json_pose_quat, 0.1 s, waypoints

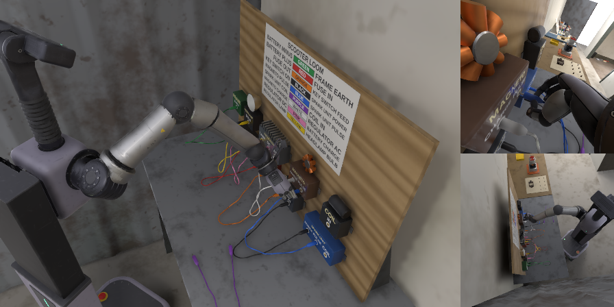R 459 -561 192, 40 -36 -84, -66 -75 1, 1, tips 14 28 90, 16 46 92, 5 38 54, -8 36 48. Base. Camera -340 -833 1062, 64 41 -65, 54 -84 0
{"arm": {"position": [0.459, -0.561, 0.192], "rotation": [0.102, 0.898, -0.337, 0.263], "gripper": 0.001, "thumb": [0.014, 0.028, 0.090], "index": [0.016, 0.046, 0.092], "middle": [0.005, 0.038, 0.054], "ring": [-0.008, 0.036, 0.048]}, "base": [0.000, 0.000, 0.000]}

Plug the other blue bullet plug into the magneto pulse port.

{"arm": {"position": [0.465, -0.564, 0.194], "rotation": [0.143, 0.861, -0.323, 0.365], "gripper": 0.000, "thumb": [0.019, 0.053, 0.073], "index": [0.021, 0.025, 0.074], "middle": [0.005, 0.038, 0.053], "ring": [-0.008, 0.036, 0.047]}}
